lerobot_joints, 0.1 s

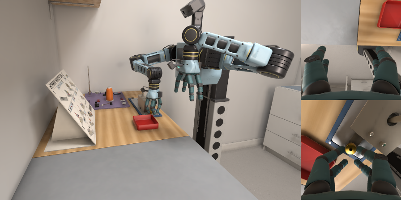R joints 77 10 -96 108 -105 86 63, 319 50 35, 0 0 -100, -81 -59 0, 23, tips 19 -20 131, 19 20 131, -19 16 130, -19 -15 131. L joints 97 103 -75 138 -74 106 -54, 285 361 219, 0 0 -100, 0 -100 0, 112, tips 19 66 131, 19 -66 131, -19 -66 131, -19 66 131. Torso joints 678. Base. Camera 658 1001 406, -30 -91 -29, -95 31 2
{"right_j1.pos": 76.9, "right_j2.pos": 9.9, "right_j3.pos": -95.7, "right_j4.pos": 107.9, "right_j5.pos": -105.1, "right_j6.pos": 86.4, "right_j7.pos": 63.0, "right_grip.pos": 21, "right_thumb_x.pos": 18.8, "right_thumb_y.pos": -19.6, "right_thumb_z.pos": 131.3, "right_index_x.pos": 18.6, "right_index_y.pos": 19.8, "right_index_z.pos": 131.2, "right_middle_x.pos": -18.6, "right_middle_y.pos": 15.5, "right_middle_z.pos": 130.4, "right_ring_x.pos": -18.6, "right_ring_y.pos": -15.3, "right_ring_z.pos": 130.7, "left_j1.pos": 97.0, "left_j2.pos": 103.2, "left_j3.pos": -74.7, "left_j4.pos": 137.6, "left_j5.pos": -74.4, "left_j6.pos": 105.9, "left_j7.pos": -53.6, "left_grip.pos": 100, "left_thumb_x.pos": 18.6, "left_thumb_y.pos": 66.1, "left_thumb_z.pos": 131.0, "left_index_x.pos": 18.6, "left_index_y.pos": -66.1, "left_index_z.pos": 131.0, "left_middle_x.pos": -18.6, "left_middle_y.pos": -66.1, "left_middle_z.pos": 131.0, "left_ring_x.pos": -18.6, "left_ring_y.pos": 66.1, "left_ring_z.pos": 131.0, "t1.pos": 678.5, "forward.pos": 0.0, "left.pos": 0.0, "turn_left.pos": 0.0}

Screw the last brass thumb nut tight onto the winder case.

{"right_j1.pos": 74.5, "right_j2.pos": 9.5, "right_j3.pos": -93.4, "right_j4.pos": 105.5, "right_j5.pos": -106.5, "right_j6.pos": 88.5, "right_j7.pos": 90.9, "right_grip.pos": 7, "right_thumb_x.pos": 18.8, "right_thumb_y.pos": -13.2, "right_thumb_z.pos": 128.8, "right_index_x.pos": 18.6, "right_index_y.pos": 10.3, "right_index_z.pos": 127.7, "right_middle_x.pos": -18.6, "right_middle_y.pos": 8.0, "right_middle_z.pos": 127.4, "right_ring_x.pos": -18.6, "right_ring_y.pos": -7.8, "right_ring_z.pos": 127.6, "left_j1.pos": 96.9, "left_j2.pos": 103.2, "left_j3.pos": -74.7, "left_j4.pos": 137.6, "left_j5.pos": -74.4, "left_j6.pos": 105.9, "left_j7.pos": -53.6, "left_grip.pos": 100, "left_thumb_x.pos": 18.6, "left_thumb_y.pos": 66.1, "left_thumb_z.pos": 131.0, "left_index_x.pos": 18.6, "left_index_y.pos": -66.1, "left_index_z.pos": 131.0, "left_middle_x.pos": -18.6, "left_middle_y.pos": -66.1, "left_middle_z.pos": 131.0, "left_ring_x.pos": -18.6, "left_ring_y.pos": 66.2, "left_ring_z.pos": 131.0, "t1.pos": 678.5, "forward.pos": 0.0, "left.pos": 0.0, "turn_left.pos": 0.0}
